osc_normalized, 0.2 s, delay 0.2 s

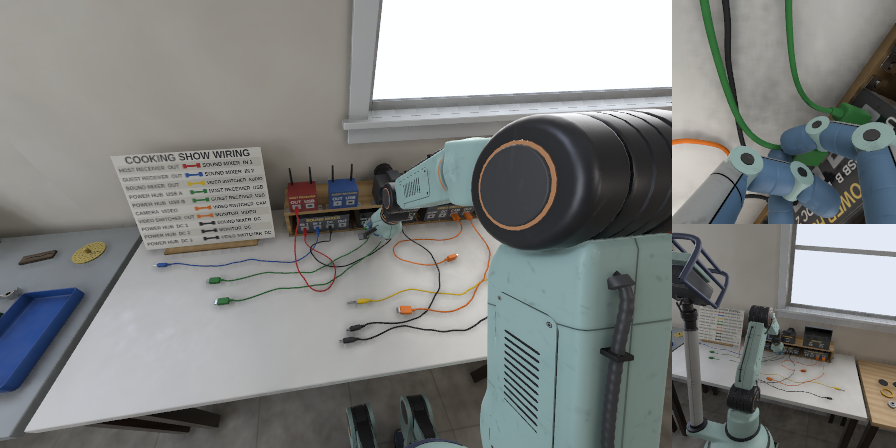R 541 -16 37, 36 -2 -93, 93 -8 36, 14, tips 0 29 102, 8 1 131, -8 1 131. Base. Head -8 45. Camera 61 199 596, 70 -10 -71, -14 -99 0

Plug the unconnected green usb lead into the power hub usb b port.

[0.006, -0.003, -0.001, 0.001, -0.004, 0.014, 1.00, 0.000, 0.000, 0.000, 0.000, 0.000, 0.000, 0.000, 0.000, 0.000, 0.000, 0.000, 0.000, 0.000, 0.000]
